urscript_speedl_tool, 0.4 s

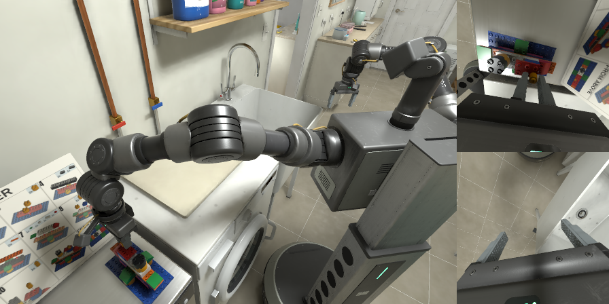R 608 591 1140, 0 100 0, -99 0 -15, 110. L -266 616 356, 0 100 0, -82 0 58, 21. Base. Camera 733, 2 63 77, 100 -3 0

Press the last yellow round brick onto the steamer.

speedl(in_tool([0.000, 0.000, 0.000, 0.00, 0.00, 0.00]), a=5) # right
rq_move(0) # right
speedl(in_tool([0.003, -0.001, -0.046, 0.00, 0.00, 0.00]), a=5) # left
rq_move(207) # left
set_base([0.000, 0.000, 0.000])
